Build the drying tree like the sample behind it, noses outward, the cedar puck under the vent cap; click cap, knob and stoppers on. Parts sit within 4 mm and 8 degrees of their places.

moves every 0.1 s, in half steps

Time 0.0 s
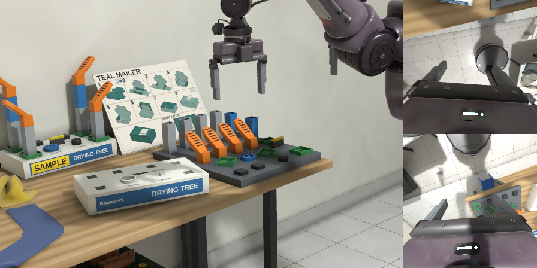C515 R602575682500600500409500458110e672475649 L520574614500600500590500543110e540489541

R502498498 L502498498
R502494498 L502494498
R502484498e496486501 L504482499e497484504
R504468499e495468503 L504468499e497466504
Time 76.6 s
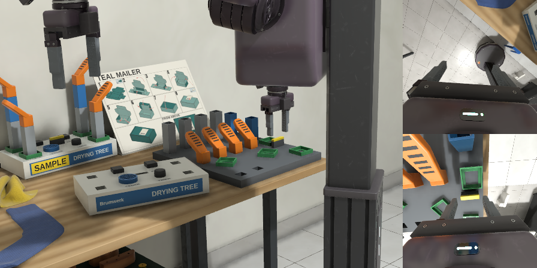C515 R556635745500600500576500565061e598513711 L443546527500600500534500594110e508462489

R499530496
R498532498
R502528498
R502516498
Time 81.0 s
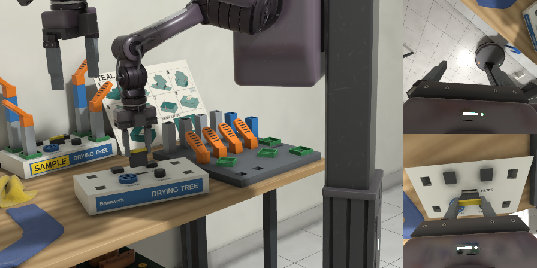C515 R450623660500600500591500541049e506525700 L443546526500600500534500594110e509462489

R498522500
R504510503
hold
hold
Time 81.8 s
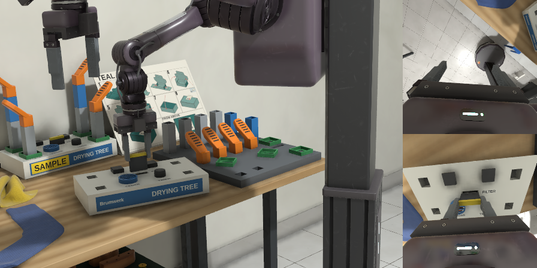C515 R450626660500600500591500540049e505527699 L443546526500600500534500594110e509462489

R503498505
hold
hold
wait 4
R504502503488500500500
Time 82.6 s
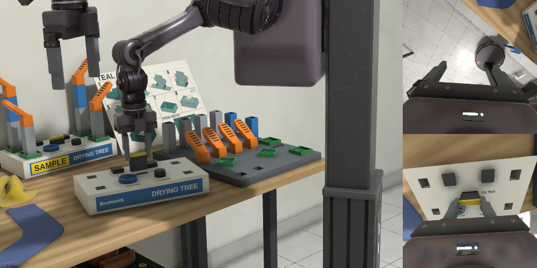C515 R450625660500600500591500540049e505527700 L443546526500600500534500594110e509462489

R501504504474500499500
R503504507470500499500
R501502506472500499500
R502506502484500501500
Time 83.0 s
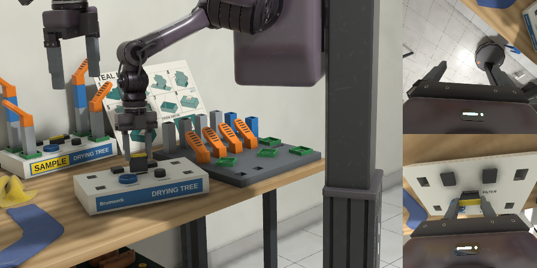C515 R450626661501598482592506540049e511529704 L443546526500600500534500594110e509462489

R502508502494500501500
R504504503
R505502507502500500500
R506502503514500501500
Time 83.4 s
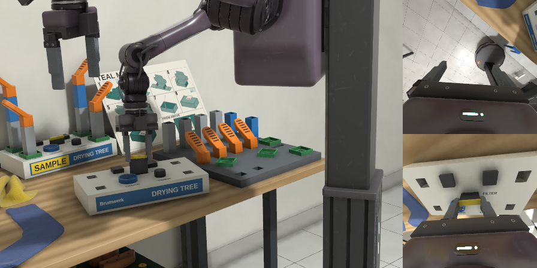C515 R450628662501597478592508539049e512530705 L443546526500600500534500594110e509462489

R505504497524500500500
R503508492530500501500
R503510492528500501500
R503510496516500499500
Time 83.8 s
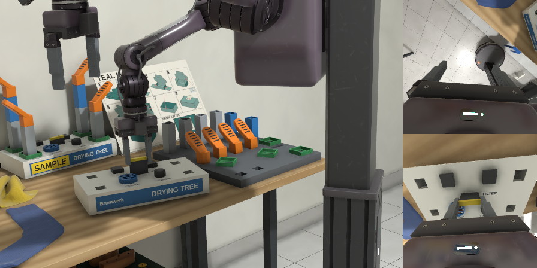C515 R450629660500600498591501541049e506529700 L443546526500600500534500594110e509462489

hold
R504502501500500500500
hold
R504504501
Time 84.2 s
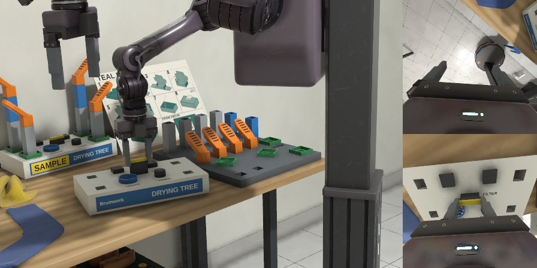C515 R450629660500600500591500541049e505529699 L443546526500600500534500594110e509462489

R504516501
R504530501
R504536501
R504534501
